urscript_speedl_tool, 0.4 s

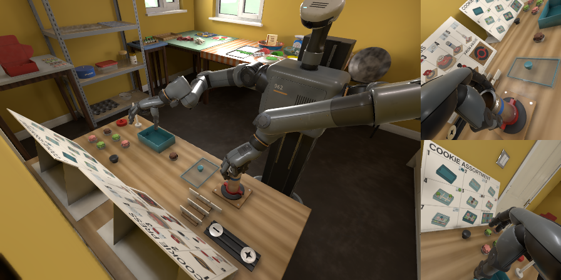R -271 479 714, -31 94 -14, -95 -31 -1, 86, tips 16 -5 124, 28 97 125, 6 98 125, -13 40 67. L 100 536 496, 0 100 1, 95 -1 33, 45, tips 17 -15 123, 26 -76 125, 6 -76 125, -13 -42 57. Base. Camera 647, 1 62 79, 100 -2 0

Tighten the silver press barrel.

speedl(in_tool([0.000, 0.000, 0.000, 0.00, 0.00, 0.00]), a=5) # right
rq_move(27) # right
set_thumb([0.000, 0.000, 0.000]) # right
set_index([0.000, 0.000, 0.000]) # right
set_middle([0.000, 0.000, 0.000]) # right
set_ring([0.000, 0.000, 0.000]) # right
speedl(in_tool([-0.002, -0.004, -0.001, -0.01, 0.00, -1.92]), a=5) # left
rq_move(103) # left
set_thumb([0.000, 0.005, 0.000]) # left
set_index([0.000, -0.010, 0.000]) # left
set_middle([0.000, -0.009, 0.000]) # left
set_ring([0.000, 0.004, 0.022]) # left
set_base([0.000, 0.000, 0.000])
